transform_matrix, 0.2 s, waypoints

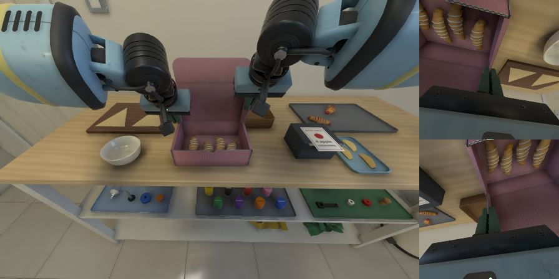R 605 -102 176, 55 0 -84, -1 100 -1, 3. L 602 113 126, 53 1 -85, 0 100 1, 3. Base. Head 1 41. Camera 236 2 366, 75 2 -66, 2 -100 0
right matrix: -0.838 -0.008 0.545 0.605 -0.011 1.000 -0.002 -0.102 -0.545 -0.008 -0.838 0.176; gripper: 0.003
left matrix: -0.847 -0.003 0.532 0.602 0.001 1.000 0.008 0.113 -0.532 0.007 -0.847 0.126; gripper: 0.003
base: 0.000 0.000 0.000
head: 0.022 0.721

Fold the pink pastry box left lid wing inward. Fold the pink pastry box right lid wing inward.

right matrix: -0.727 0.087 0.681 0.589 0.080 0.996 -0.042 -0.098 -0.681 0.024 -0.732 0.161; gripper: 0.005
left matrix: -0.733 -0.102 0.672 0.594 -0.090 0.995 0.054 0.107 -0.674 -0.021 -0.738 0.113; gripper: 0.004
